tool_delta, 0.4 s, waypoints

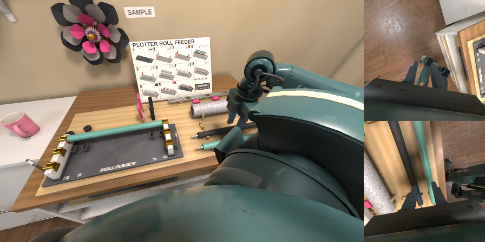R 185 341 319, -2 100 0, 24 0 -97, 36. L -447 244 -102, 0 100 0, 42 0 91, 32. Base. Head -45 45. Camera 1296, 0 71 71, 100 0 0

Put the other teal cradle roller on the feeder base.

R554514540500502500500 L500500500 B500500500 E501500
